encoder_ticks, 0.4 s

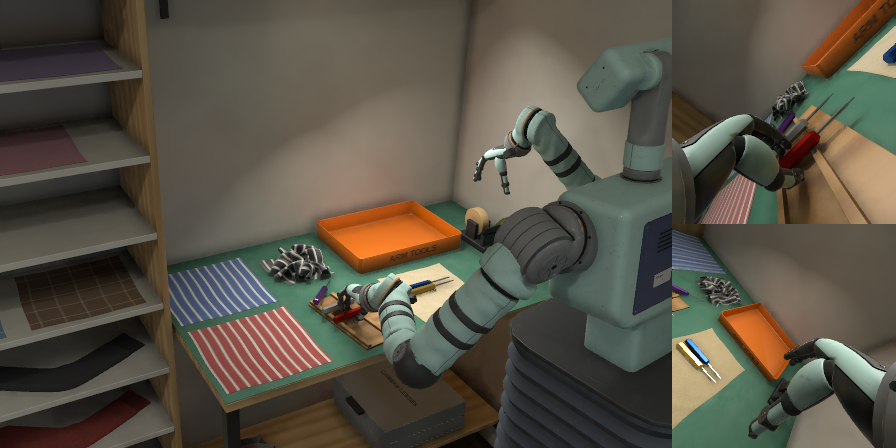R joints 47 28 -15 116 84 -146 96, 504 -168 289, 0 0 -100, 100 0 0, 81, tips 13 -10 103, 18 89 104, 3 90 105. L joints 22 30 -32 90 6 -52 67, 555 212 27, 35 0 -94, -94 -2 -35, 30, tips 12 -18 104, 18 -60 105, 3 -61 105. Torso joints 283. Base. Camera -649 1158 1013, 72 -53 -44, -59 -81 2
2583,2362,1876,3369,2999,389,3136,81,13,-10,103,18,89,104,3,90,105,2294,2388,1686,3074,2113,1453,2810,30,12,-18,104,18,-60,105,3,-61,105,283,0,0,2048

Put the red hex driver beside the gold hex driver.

2583,2362,1876,3369,3000,389,3136,81,13,-10,103,18,89,104,3,90,105,2294,2388,1687,3075,2113,1453,2810,20,12,-22,104,18,-54,106,3,-54,106,283,0,0,2048
